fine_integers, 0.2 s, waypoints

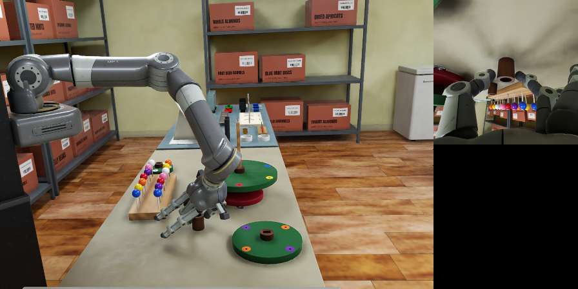R 348 -387 43, 12 54 -83, -97 22 0, 41, tips 0 -34 176, 30 125 157, 0 30 178, -30 122 160. Base. Camera -308 -1205 580, 65 71 -28, 73 -68 -4
34758,-38678,4286,-16422,20594,5022,4063,0,-3374,17592,3034,12464,15661,0,3019,17809,-3034,12151,15988,0,0,0

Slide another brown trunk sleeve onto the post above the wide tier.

34720,-38676,4277,-16382,20646,5040,3184,0,-2873,17592,3034,12510,15617,0,2518,17809,-3034,12453,15697,33,0,4
